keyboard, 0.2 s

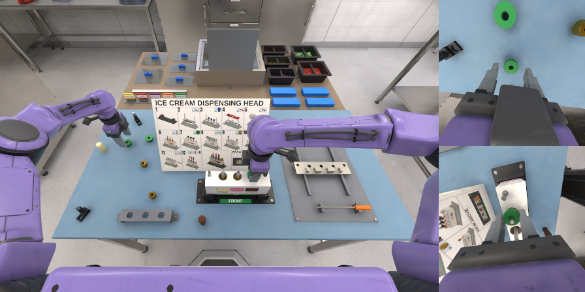R 112 552 278, 0 100 -1, -2 -1 -100, 34. L -419 648 495, 0 100 0, 0 0 -100, 56. Base. Head 0 55. Camera 693, 0 82 57, 100 0 0

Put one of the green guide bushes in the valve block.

R> f6 x10
